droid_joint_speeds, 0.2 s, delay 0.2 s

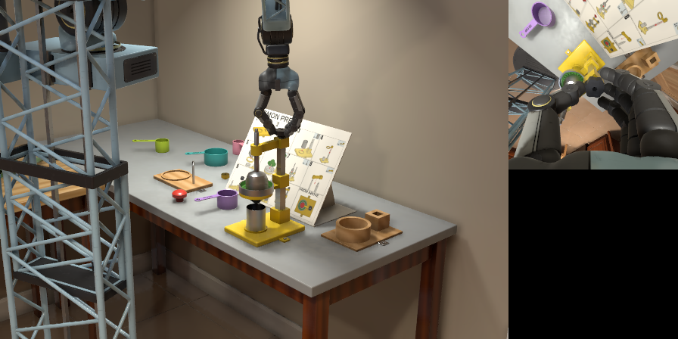R joints 94 61 60 128 94 -50 -87, 415 -361 306, 2 -5 -100, 39 -92 5, 30, tips 0 -25 175, 30 20 177, 0 29 178, -30 20 176. Torso joints 774. Base. Camera -1373 -1223 851, 84 44 -32, 47 -88 1

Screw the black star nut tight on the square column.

[-0.09, -0.03, -0.06, -0.05, 0.11, -0.03, 1.53, 0.90, 0.000, 0.000, 0.000, 0.000, 0.000, 0.000, 0.000, 0.000, 0.000, 0.000, -0.006, 0.000, 0.007, 0.000, 0.000, 0.00]
